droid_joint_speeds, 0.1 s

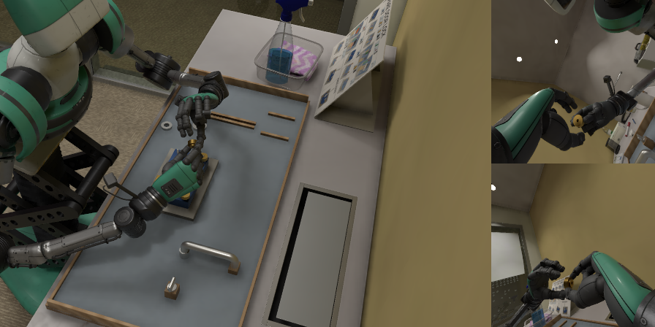R joints 16 37 -9 121 139 -31 -33, 480 -73 984, 2 100 -3, 75 1 66, 9, tips 15 31 124, 16 65 125, 7 45 63, -10 43 55, -22 42 50. L joints 42 30 -28 115 124 -44 -91, 473 -47 992, 34 -88 -32, 37 44 -82, 48, tips 15 -16 125, 24 -78 125, 6 -78 125, -10 -40 66, -21 -39 60. Torso joints 145. Base. Camera 766 -883 1838, -13 68 -72, 96 27 8

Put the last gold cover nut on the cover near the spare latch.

[0.00, 0.01, 0.00, 0.01, 0.00, 0.00, 0.01, 1.00, 0.000, 0.000, 0.000, 0.000, 0.000, 0.000, 0.000, 0.000, 0.000, 0.000, 0.000, 0.000, 0.000, 0.000, 0.000, 0.06, -0.07, -0.10, -0.07, -0.02, 0.09, -0.08, 0.51, 0.000, 0.000, 0.000, 0.000, 0.000, 0.000, 0.000, 0.000, 0.000, 0.000, 0.000, 0.000, 0.000, 0.000, 0.000, -0.003, 0.000, 0.000, 0.00]
